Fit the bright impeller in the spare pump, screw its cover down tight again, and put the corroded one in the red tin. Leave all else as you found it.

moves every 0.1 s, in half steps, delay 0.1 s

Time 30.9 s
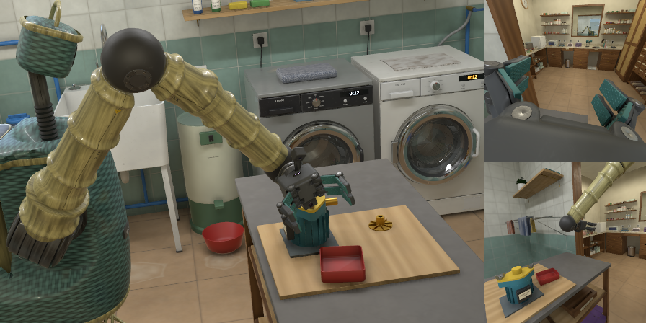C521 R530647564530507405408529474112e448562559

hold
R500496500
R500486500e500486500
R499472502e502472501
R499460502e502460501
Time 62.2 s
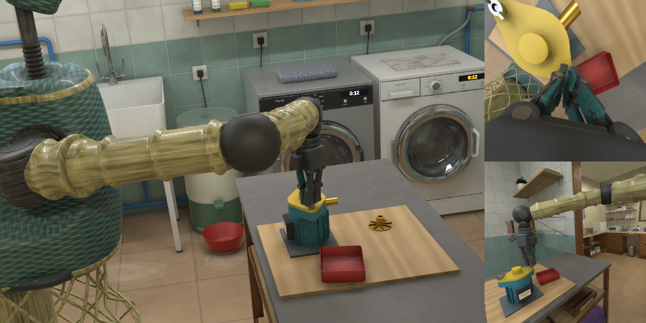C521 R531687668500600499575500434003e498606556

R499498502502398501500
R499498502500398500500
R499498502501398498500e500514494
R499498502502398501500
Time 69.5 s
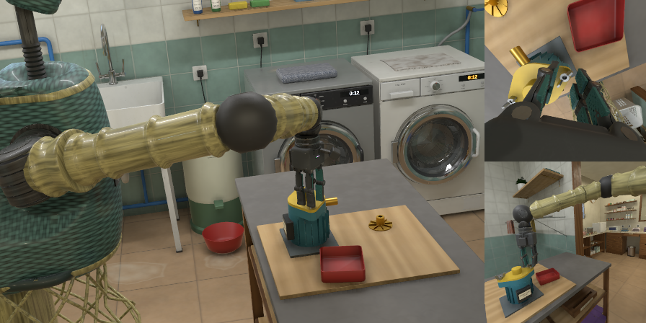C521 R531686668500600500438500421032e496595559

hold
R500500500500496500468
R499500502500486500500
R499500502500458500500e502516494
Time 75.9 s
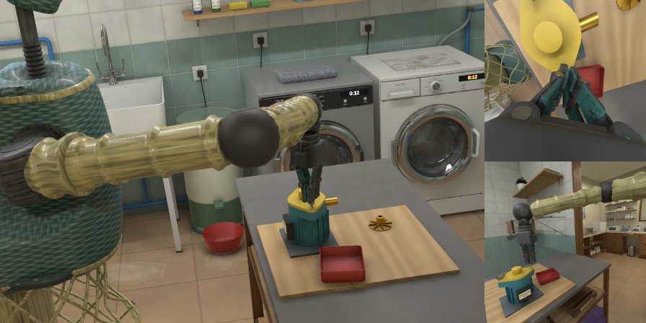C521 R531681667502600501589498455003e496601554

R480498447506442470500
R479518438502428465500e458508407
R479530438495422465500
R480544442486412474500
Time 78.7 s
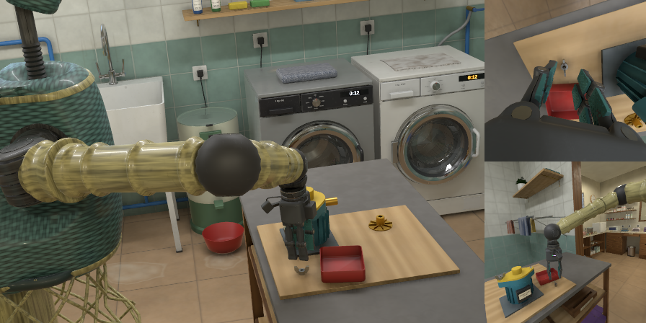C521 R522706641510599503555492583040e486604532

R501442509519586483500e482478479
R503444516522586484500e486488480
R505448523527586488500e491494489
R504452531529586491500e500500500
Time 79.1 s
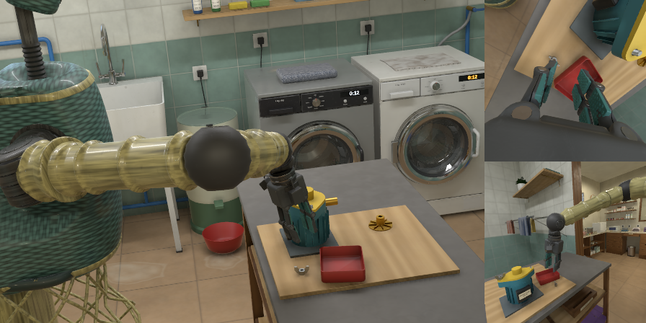C521 R522693644525597508591474532040e483600529

R503458539530588498500
R505462546532592505500
R506468549533594509500
R505474553532594511500e524516536
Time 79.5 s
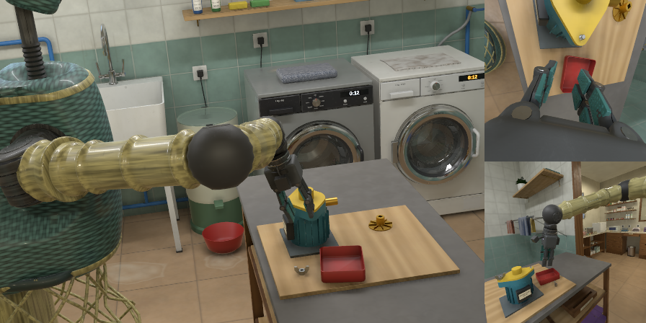C521 R523685653530595511589477461040e486601533

R504480556532594511500e525522536
R506484557534594512500e525522538
R507486560533594514500e525520543
R504488561533594516500e525522543
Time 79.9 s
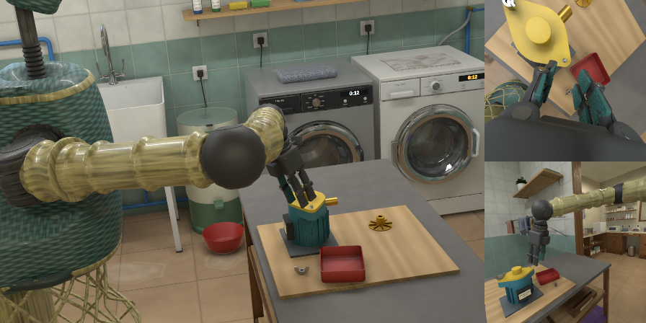C521 R524681666529595513543500410040e491605541

R504490561530594517500e527520552
R505490559524594521500e528516560
R504490561521594526500e528518565
R505492559514592528500e528512573
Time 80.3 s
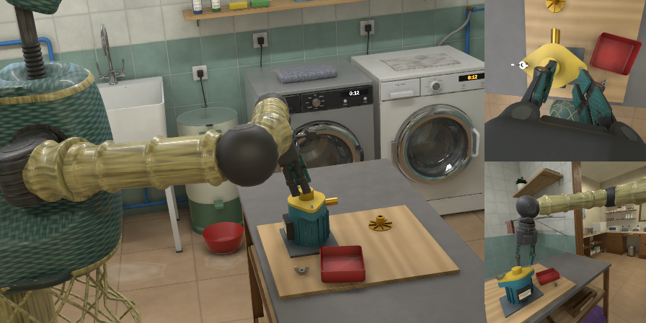C521 R525679679523597512473519406040e497610554

R505490559507590530500e526506577
R504490561503588528500e524502583
R504492563499586527500e521498586
R502496560495582521500e517498584
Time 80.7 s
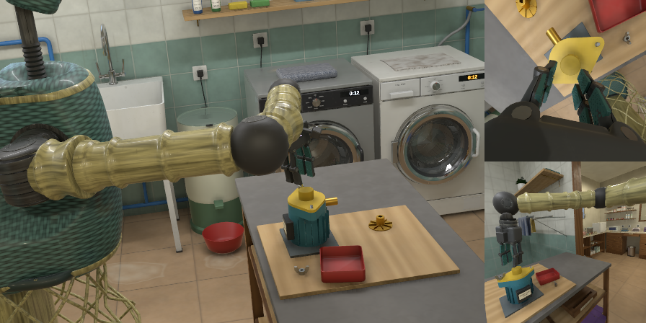C521 R527677691507600504418509444040e502610571

R503500554495574515500e514500577
R503510541497558509500e509504554
R502514524499540504500e506510532
R501510509500520500500e502506511
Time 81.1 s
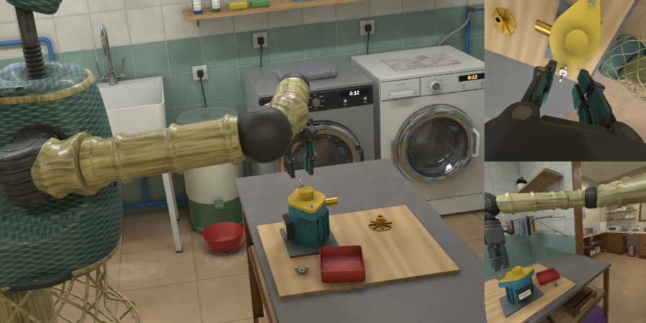C521 R527679700500600500401500485040e504611583

hold
hold
hold
R501518503500500500492
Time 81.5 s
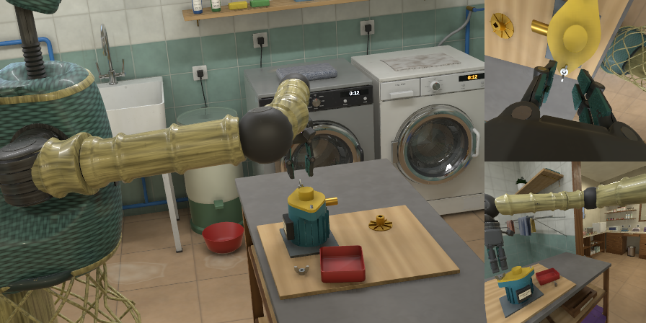C521 R527679701500600500401500488040e504611584

R501536504
R501542504
R499534502
R498520499
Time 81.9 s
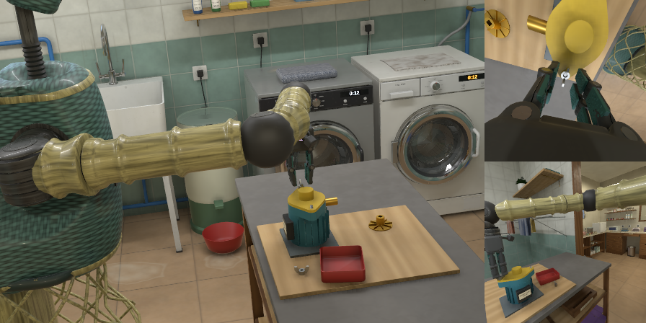C521 R528687701500600500401500488032e505615585

hold
hold
hold
R502500501500496500468
R502500501500486500500
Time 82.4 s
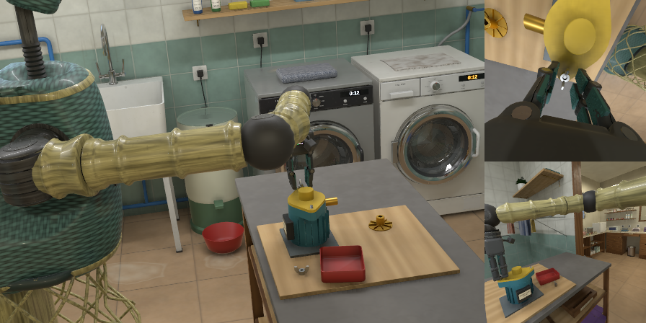C521 R528688701500600500401500487029e505615585

R499500502500452500500
R499498502500416500500e501512498
R499498502501400498500
R500498500501398498500
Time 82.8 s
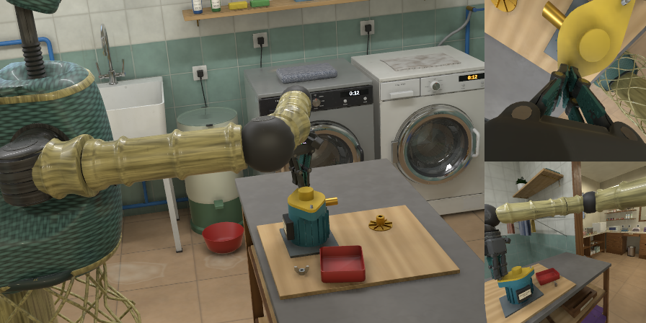C521 R528688701500600500421500439003e505617585

R500498500500400500500
R499498502500398500500e500508500
R499498502500398500500
R499498502500398500500
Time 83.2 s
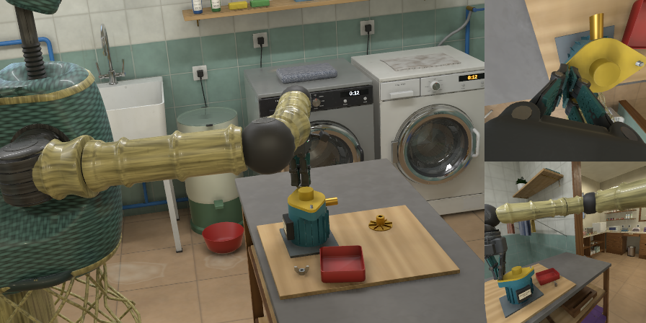C521 R528688701500600500484500401003e505618585

R499498502500398500500e501510498
R500498500500398500500
R500498500502398501500
R500498500502398501500
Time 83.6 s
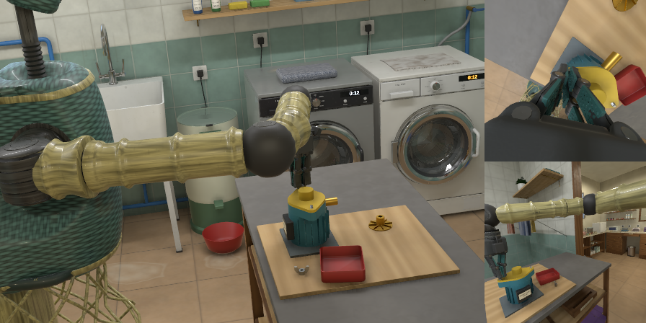C521 R528688701500600500557500418003e505619584

R499498502500400500500e500506500
R499498502500398500500
R499498502500398500500
R499498502500398500500e499506496
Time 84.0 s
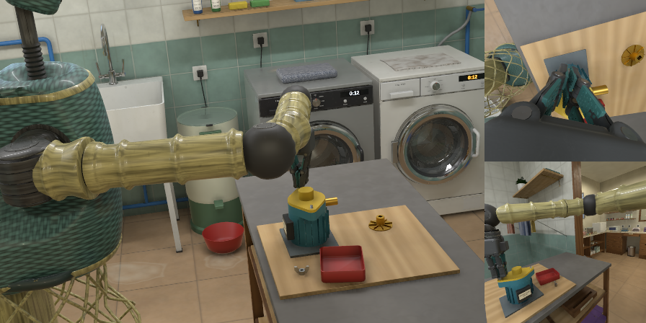C521 R528687701500600500598500479003e505620584

R499498502500398500500
R499498502500398500500
R499498502502400501500
R499498502502400501500e499508496
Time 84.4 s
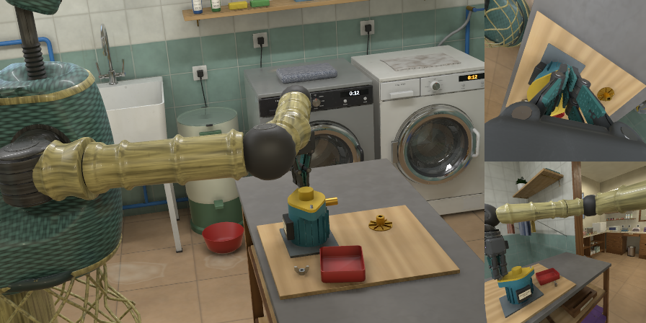C521 R528687701500600500585500552003e505620584

R500498500502398501500
R500498500502398501500
R499498502500398500500
R499498502500398500500e501508503
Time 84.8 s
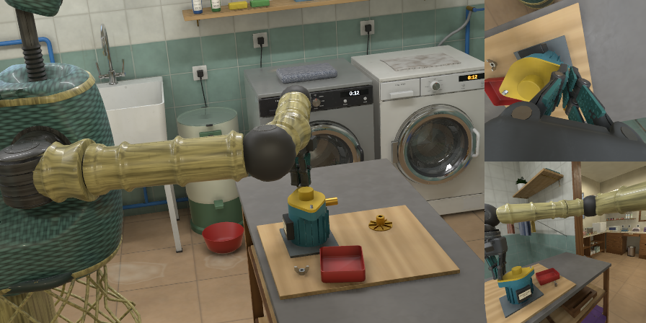C521 R528687701500600500526500597003e505621584

R499498502502398501500
R500498500502398501500
R500498500500398500500e500506500
R500498500500400500500
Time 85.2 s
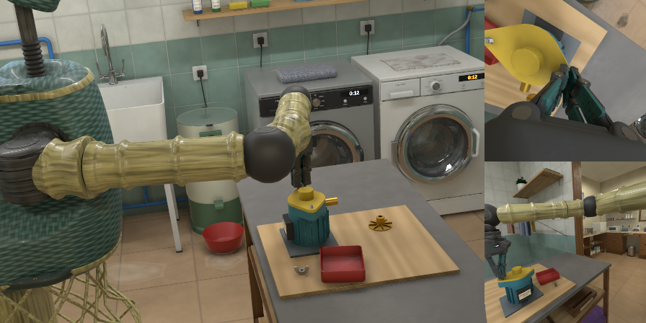C521 R528687701500600500452500588003e505622584

R499498502500400500500
R499498502500398500500e500504500
R499498502500416500500
R500498500500458500500
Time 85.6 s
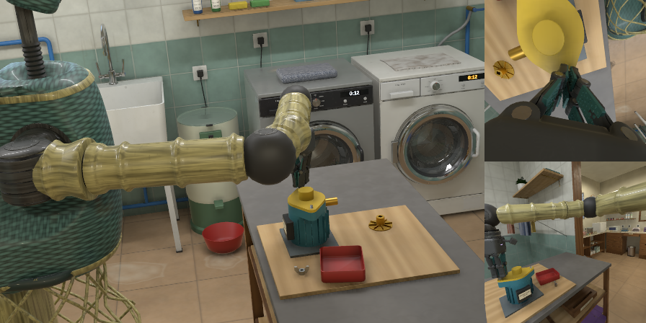C521 R528687701500600500407500536003e505623584

R500498500500488500500
hold
hold
R499498502500500500526
R499496502500506500500
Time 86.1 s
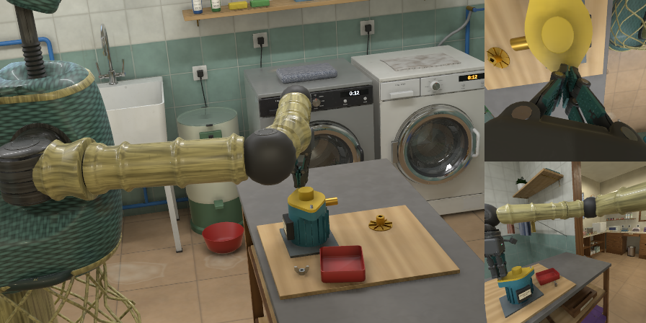C521 R528687701500600500405500531003e505623584

R500488500500534500500
R500480500500564500500
R500480500500586500500e500490500
R498486499500596500500e500494500
